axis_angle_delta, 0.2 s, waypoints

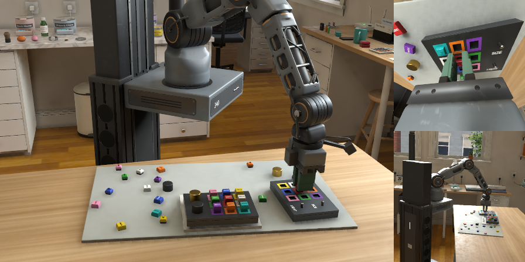R 494 -261 850, 0 0 -100, 58 -81 0, 14. Base. Camera 664 -1269 1392, -38 84 -38, 91 41 1

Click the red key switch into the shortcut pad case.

position: 0.1 0.0 -0.5; rotation: -0.50 -0.84 -0.20 0.1; gripper: 0.0
base: 0.0 0.0 0.0
